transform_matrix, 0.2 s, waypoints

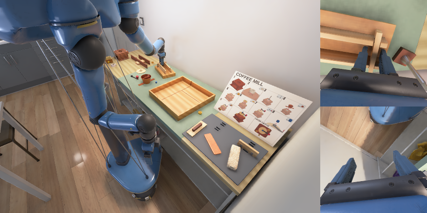R 268 -283 101, 0 0 -100, 0 100 0, 94. L 164 794 73, 0 0 -100, -51 86 0, 31. Base. Camera 398 -650 753, -14 73 -67, 99 15 -4
right matrix: -1.000 0.000 0.000 0.268 0.000 1.000 0.000 -0.283 0.000 0.000 -1.000 0.101; gripper: 0.094
left matrix: -0.862 -0.507 -0.005 0.164 -0.507 0.862 -0.002 0.794 0.005 0.001 -1.000 0.073; gripper: 0.031
base: 0.000 0.000 0.000

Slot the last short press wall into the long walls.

right matrix: -1.000 0.000 0.000 0.269 0.000 1.000 0.000 -0.283 0.000 0.000 -1.000 0.101
left matrix: -0.862 -0.507 -0.005 0.165 -0.507 0.862 -0.001 0.793 0.005 0.001 -1.000 0.091
